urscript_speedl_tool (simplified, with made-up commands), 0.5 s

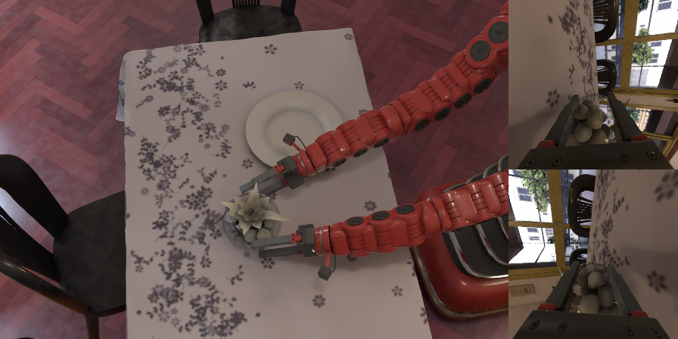R -51 1362 745, -89 28 -37, 27 96 7, 54. L -24 1363 595, -96 27 -1, -27 -96 -4, 55. Camera 1435, -2 86 51, 100 3 0

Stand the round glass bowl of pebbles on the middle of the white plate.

right: speedl(in_tool([-0.001, -0.060, -0.019, 0.00, 0.00, 0.00]), a=5)
right: rq_move(92)
left: speedl(in_tool([-0.004, 0.062, -0.017, 0.00, 0.00, 0.00]), a=5)
left: rq_move(92)
